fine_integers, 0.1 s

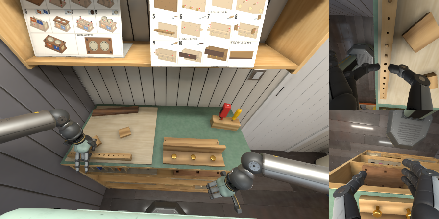R 260 -279 901, -1 0 -100, -20 98 1, 83, tips 0 -51 145, 23 50 147, 0 49 147, -23 50 147. L 410 443 952, -4 -1 -100, 100 -3 -4, 16, tips 0 18 129, 23 -102 129, 0 -16 130, -23 -101 131. Base. Head 2 47. Camera 133 4 1645, 68 3 -73, 4 -100 0
26048,-27913,90054,3115,-31183,-67,8272,0,-5103,14515,2303,4969,14657,0,4939,14673,-2303,4980,14652,40971,44269,95154,-22347,-21772,468,1568,0,1770,12884,2303,-10241,12921,0,-1569,13037,-2303,-10096,13070,0,0,0,403,8200

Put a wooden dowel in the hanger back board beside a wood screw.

26070,-27931,90041,3116,-31180,-67,8322,0,-5140,14511,2303,5003,14656,0,4973,14672,-2303,5014,14651,40757,44710,94357,-22156,-21965,489,1588,0,1782,12879,2303,-10274,12876,0,-1491,13023,-2303,-10322,12849,8,20,6,378,8202
